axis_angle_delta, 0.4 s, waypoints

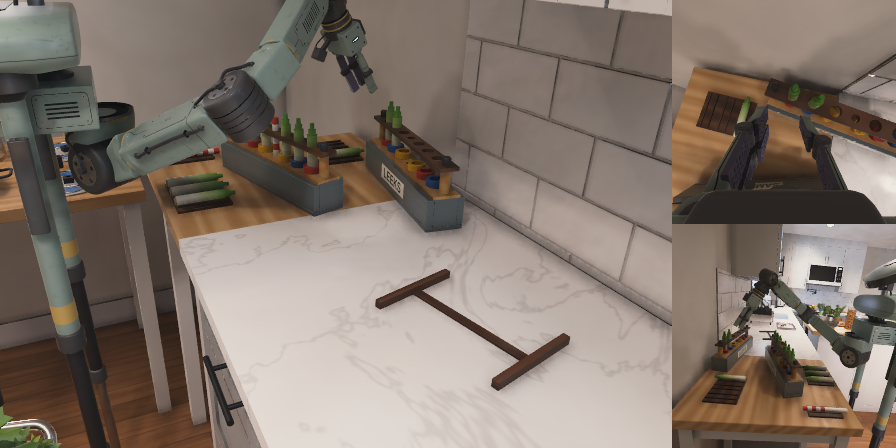R 798 9 231, 48 13 -87, 25 -97 0, 40. Base. Camera 248 -1189 512, 34 83 -44, 93 -37 1

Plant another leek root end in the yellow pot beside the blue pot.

position: 0.2 1.5 -2.2; rotation: -0.26 0.96 -0.05 17.7
base: 0.0 0.0 0.0
